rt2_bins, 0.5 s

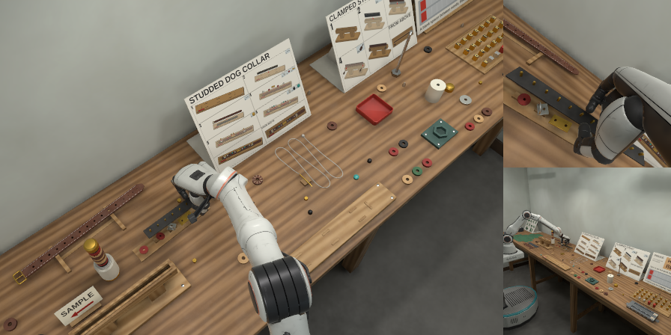R 749 -213 66, 8 4 -100, 100 3 8, 13, tips 24 41 155, 25 88 157, 9 64 89, -14 61 80, -31 59 72. Base. Camera 113 120 1361, 39 -36 -85, -68 -73 0

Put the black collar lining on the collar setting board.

0 62 57 127 126 129 128 255 128 128 128 128 128 128 128 128 128 128 128 128 128 128 128 128 128 128
